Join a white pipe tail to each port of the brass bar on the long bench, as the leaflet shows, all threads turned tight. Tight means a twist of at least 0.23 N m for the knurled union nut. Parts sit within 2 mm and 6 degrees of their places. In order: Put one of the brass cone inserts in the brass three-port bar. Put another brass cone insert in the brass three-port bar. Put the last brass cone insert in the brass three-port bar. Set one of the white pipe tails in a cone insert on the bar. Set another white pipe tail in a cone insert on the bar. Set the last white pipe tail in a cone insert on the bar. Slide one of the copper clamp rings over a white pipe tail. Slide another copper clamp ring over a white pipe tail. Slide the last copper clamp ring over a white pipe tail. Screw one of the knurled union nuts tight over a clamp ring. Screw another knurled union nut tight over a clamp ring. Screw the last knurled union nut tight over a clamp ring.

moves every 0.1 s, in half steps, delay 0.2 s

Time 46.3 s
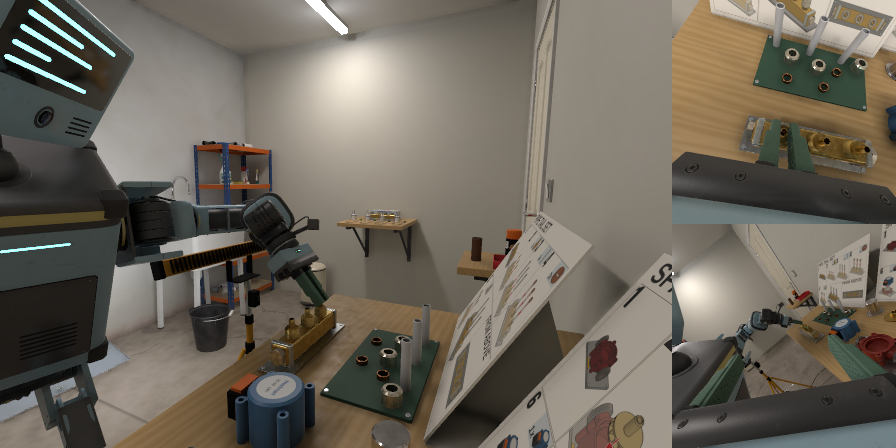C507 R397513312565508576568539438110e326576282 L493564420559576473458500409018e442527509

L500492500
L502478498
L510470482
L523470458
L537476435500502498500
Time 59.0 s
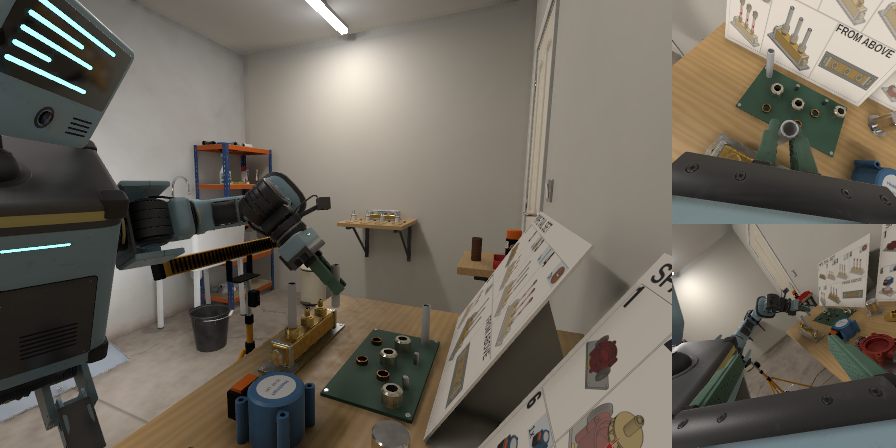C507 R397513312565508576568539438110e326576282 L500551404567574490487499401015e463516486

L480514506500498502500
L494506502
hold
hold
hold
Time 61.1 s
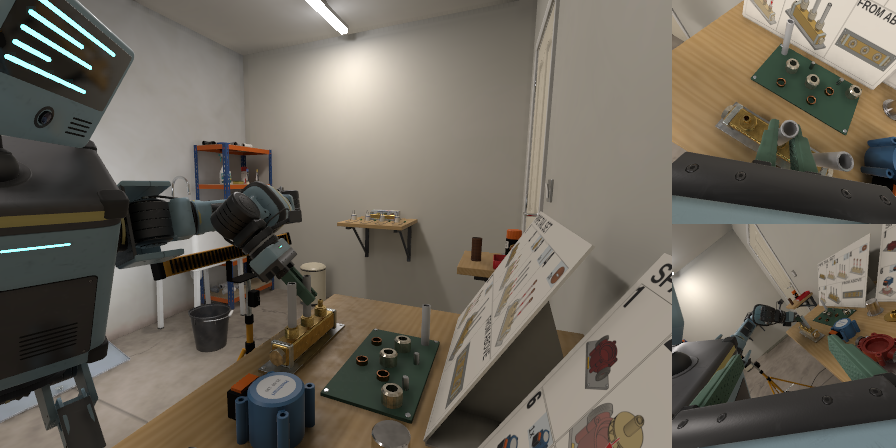C507 R397513312565508576568539438110e326576282 L489558408567574494491500400015e463518487

hold
L500498500
L500482500
L500462500
L500446500
L504442500
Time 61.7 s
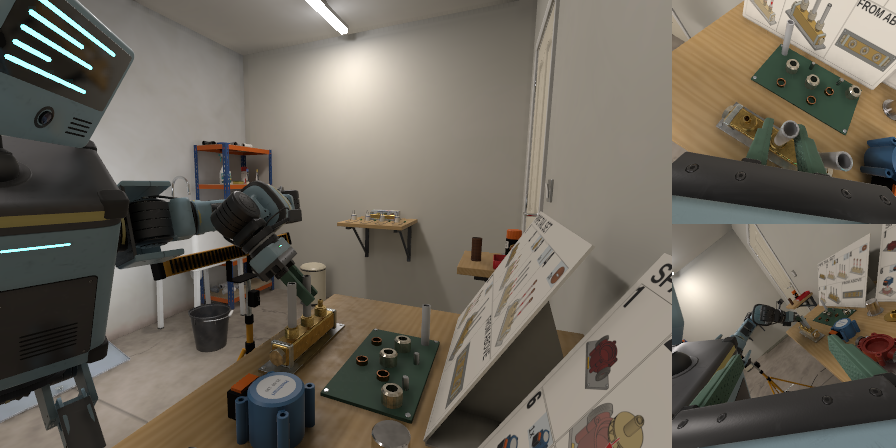C507 R397513312565508576568539438110e326576282 L489556408567574494491500400028e463518487

L524458502
L550480505500502500500
L576502509500504500500
L592518508500506498500
L600530508500508498500
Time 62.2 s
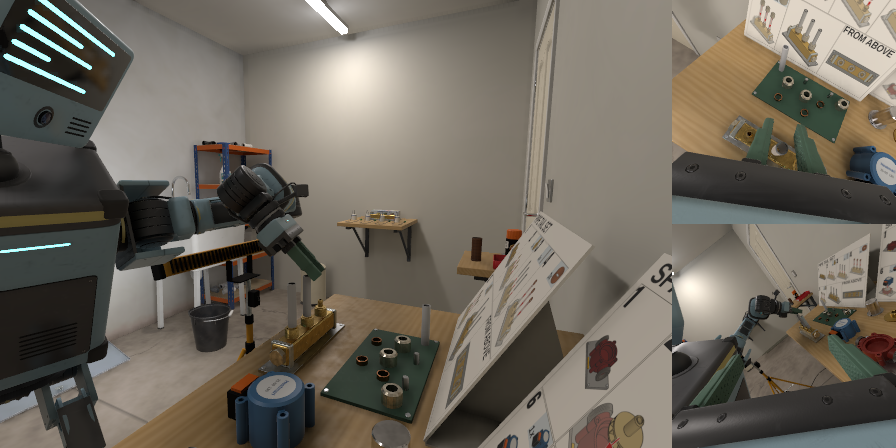C507 R397513312565508576568539438110e326576282 L494545408567574494491500400028e462516487

Re500500500 L600536508500510498500e496506506
L600540506500510498500
L598542504500508498500
L592548502500508500500
L584548500500508500500
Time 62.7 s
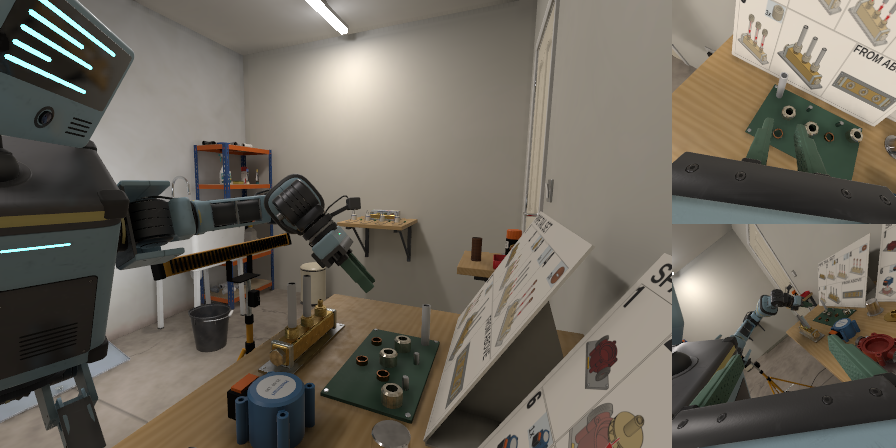C507 R397513313565508576568539438110e326576282 L520553410567574489484500401028e461518489

L562542499
L538532497
L518516498
hold
hold
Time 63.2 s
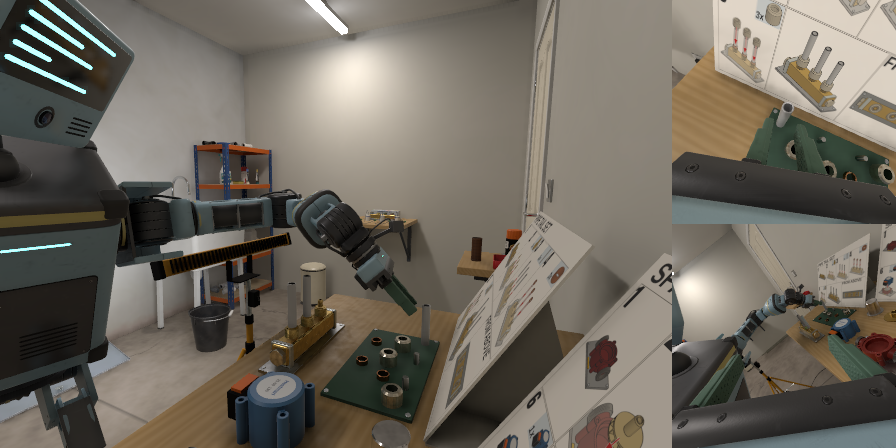C507 R397513312565508576568539438110e326576282 L539564410566574486479500402028e465520484

L500502500
hold
hold
L508508498
L516518496
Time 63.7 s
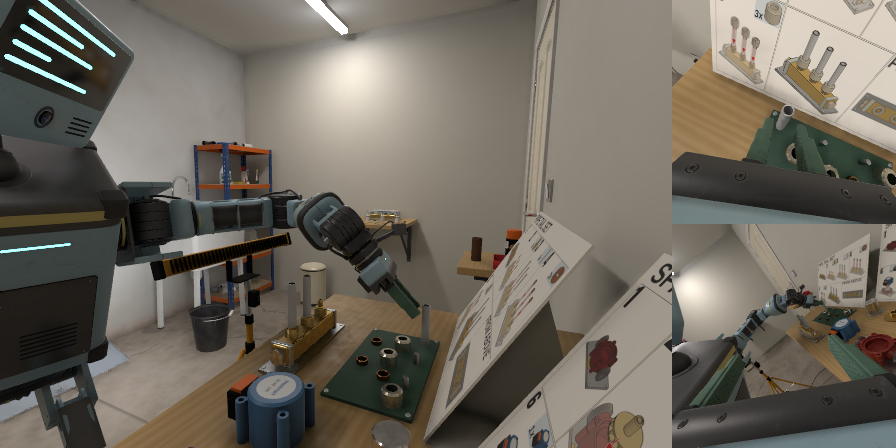C507 R397513312565508576568539438110e326576282 L540564410566574486479500402028e465520484

L526530496
L530534495
L526530494
L518520496
L508510498
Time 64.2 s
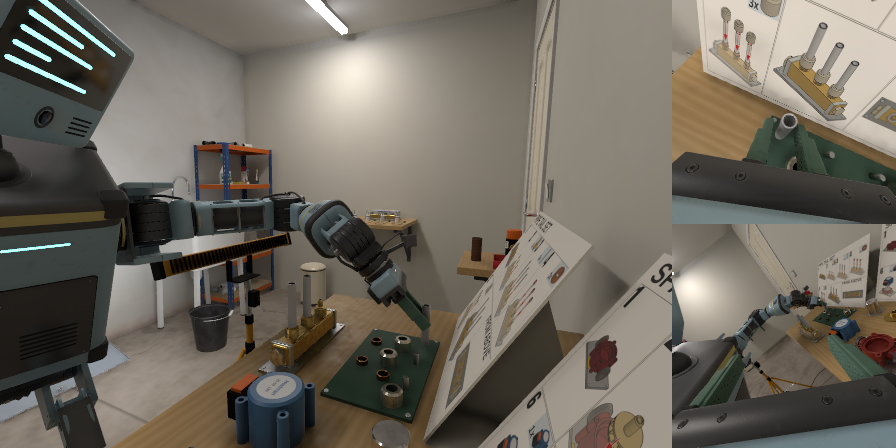C507 R397513312565508576568539438110e326576282 L545571408566574486479500402028e467521480

hold
hold
L500500500500502498482
hold
L500500500500500500500
Le502490498
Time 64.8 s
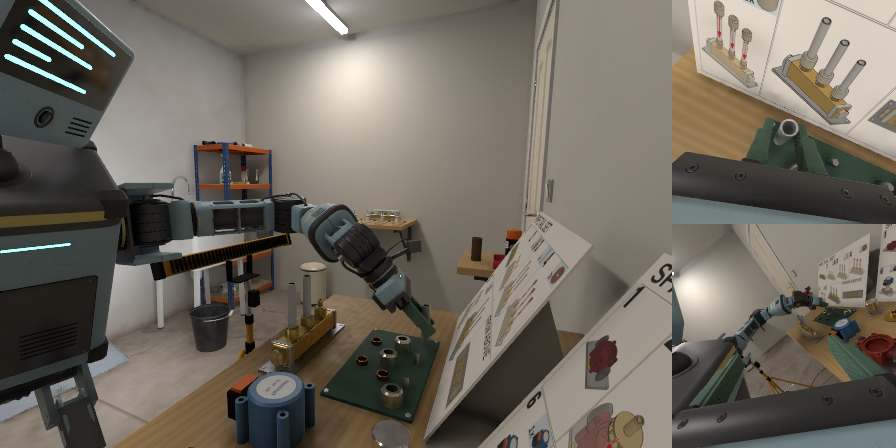C507 R397513312565508576568539438110e326576282 L547573408566573486478500402026e468522479

L500496500
L500480500500500500494
L498462502
L486450504
L468450507500500500504
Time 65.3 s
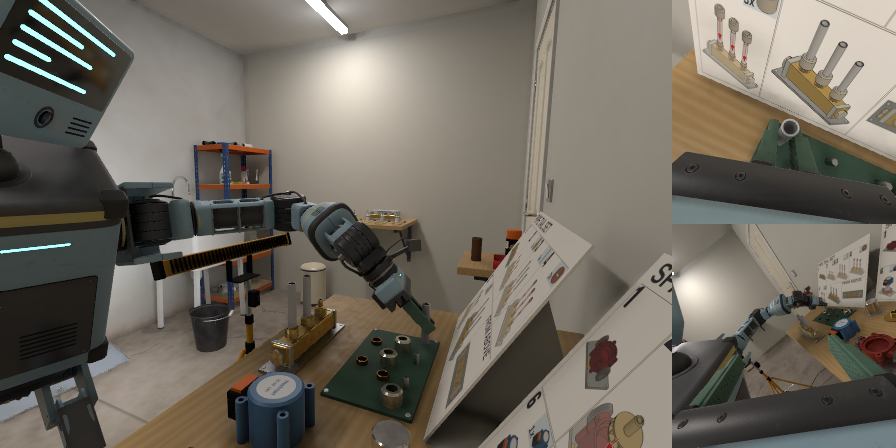C507 R397513312565508576568539438110e326576282 L547571408566573486478500402015e468520479

L438452513
L414456520
L398460522
L394466522
L394472524
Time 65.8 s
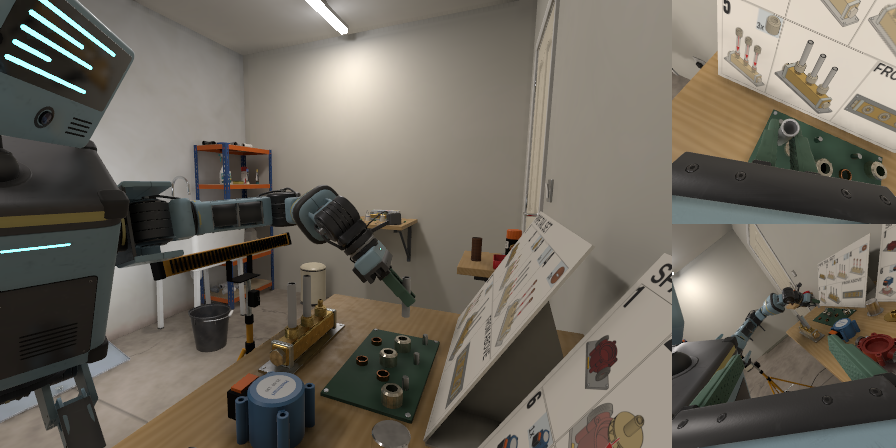C507 R397513312565508576568539438110e326576282 L535558411567573485478500402015e463519487

L392478524
L392486524
L400494522
L424504515
L452514509
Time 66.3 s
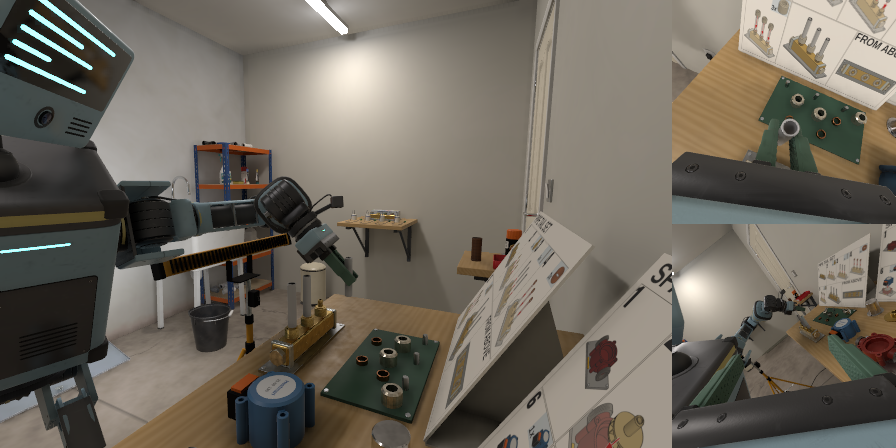C507 R397513312565508576568539438110e326576282 L507551417567573485478500402015e453523500

L478514504
hold
L498502500
hold
hold
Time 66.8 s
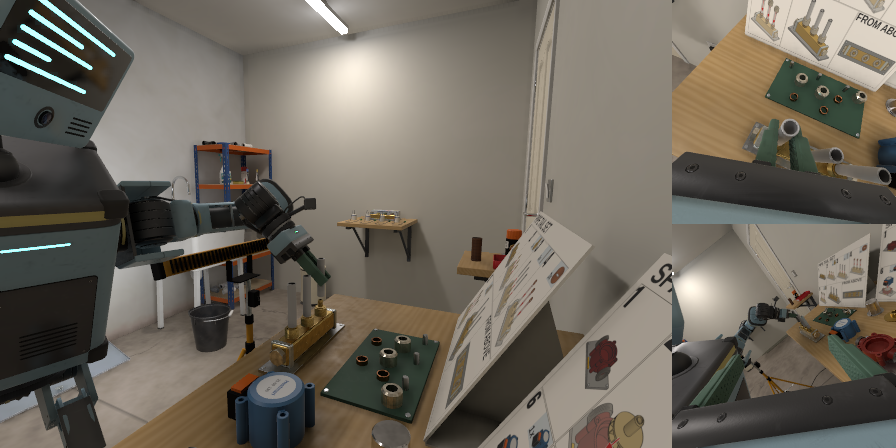C507 R397513312565508576568539438110e326576282 L495553420566573486478500402015e449524503

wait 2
L500502498
L498504498
L498508500
L500508502
L500508500
L500508500
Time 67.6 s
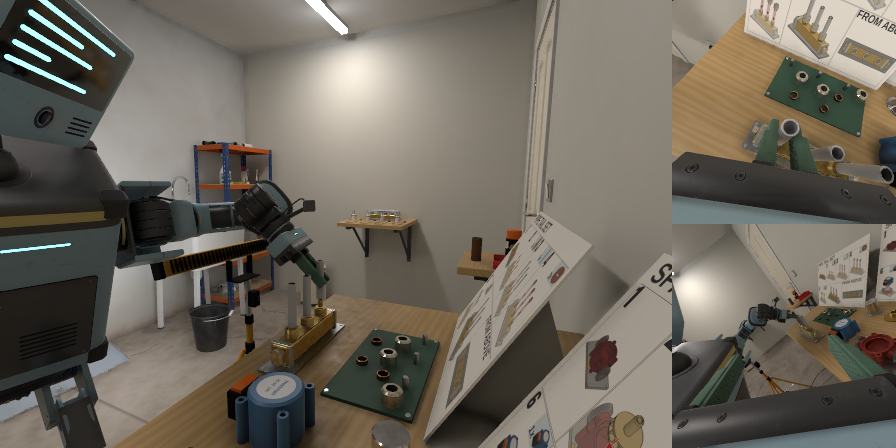C507 R397513312565508576568539438110e326576282 L495554420566573486478500402015e449524503

L500510500
L500510500
L500510500
L500510500
L500510500
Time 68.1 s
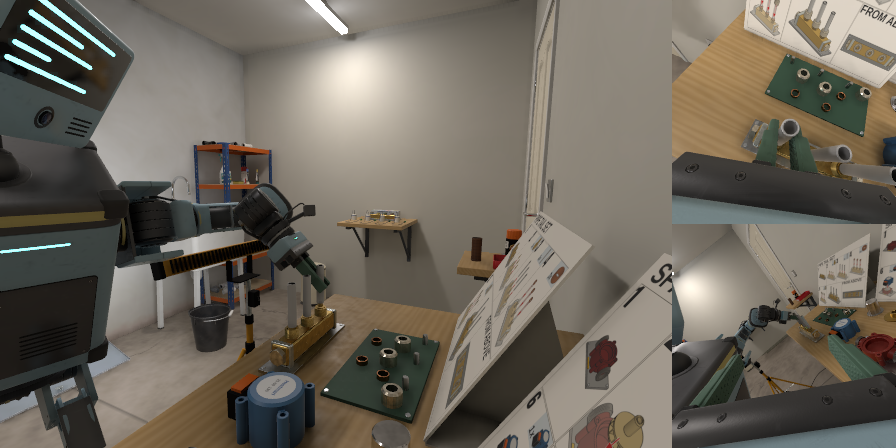C507 R397513312565508576568539438110e326576282 L495556420566573486478500402015e449525504

L500508500
hold
L500500500
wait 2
L500500500500500500514
hold
